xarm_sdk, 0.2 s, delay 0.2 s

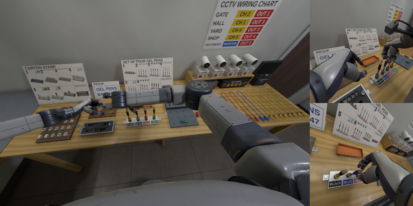R 542 65 137, 0 0 -100, 87 -49 0, 18, tips 15 30 125, 24 62 126, 7 63 125, -10 40 64, -22 39 58. L 534 250 174, 3 -73 -68, -92 24 -30, 10, tips 15 -29 124, 15 -64 125, 7 -44 74, -10 -40 66, -21 -39 60. Base. Head -7 49. Camera 128 -8 656, 66 -8 -75, -12 -99 0
right.set_servo_cartesian([541.8, 65.0, 137.2, 180.0, -0.2, 60.4])
right.set_gripper_position(157)
right.move_thumb(14.5, 30.1, 124.7)
right.move_index(23.6, 62.5, 125.6)
right.move_middle(6.5, 63.2, 125.5)
right.move_ring(-10.2, 40.4, 64.1)
right.move_little(-21.8, 39.2, 57.9)
left.set_servo_cartesian([533.5, 249.6, 174.5, -156.1, -41.9, -121.3])
left.set_gripper_position(89)
left.move_thumb(15.2, -29.0, 124.0)
left.move_index(15.4, -64.3, 124.9)
left.move_middle(6.5, -43.7, 74.1)
left.move_ring(-9.9, -40.1, 66.0)
left.move_little(-21.0, -39.0, 59.5)
base.move(0.0, 0.0, 0.0)
head.move(-6.8, 48.7)

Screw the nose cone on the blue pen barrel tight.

right.set_servo_cartesian([541.0, 62.4, 137.1, 180.0, 0.0, 107.7])
right.set_gripper_position(154)
right.move_thumb(14.6, 29.7, 124.1)
right.move_index(23.5, 62.4, 125.6)
right.move_middle(6.7, 63.3, 125.6)
right.move_ring(-10.2, 40.5, 65.3)
right.move_little(-21.7, 39.5, 59.2)
left.set_servo_cartesian([533.4, 248.9, 174.8, -156.1, -41.9, -121.3])
left.set_gripper_position(90)
left.move_thumb(15.2, -28.5, 124.0)
left.move_index(15.3, -64.4, 124.8)
left.move_middle(6.4, -43.6, 73.4)
left.move_little(-20.7, -39.0, 59.6)
base.move(0.0, -0.2, 0.0)
